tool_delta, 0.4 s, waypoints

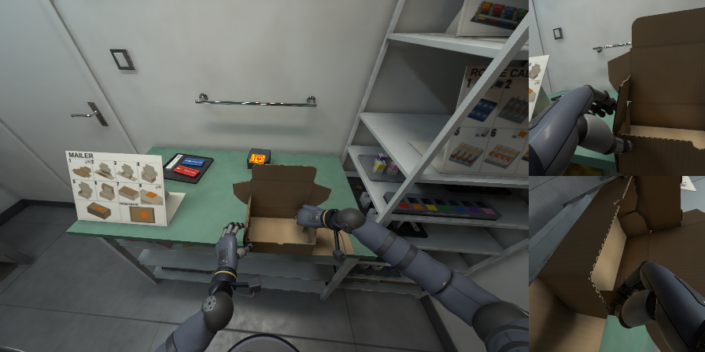R 161 600 397, 10 86 50, -98 -2 22, 0, tips 14 39 123, 20 52 125, 5 51 124, -12 50 120, -27 49 109. L -62 550 306, 38 62 69, 41 55 -73, 55, tips 15 -15 127, 20 -84 126, 4 -85 125, -13 -88 122, -27 -89 109. Base. Head 5 42. Camera 1441, 0 67 75, 100 0 0

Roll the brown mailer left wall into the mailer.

R507496512501502500500t504526488i500483492m500494497r500498499l501499500 L504498507494504508511t500512498i501501500m500500500r500506500l500506500 B500500500
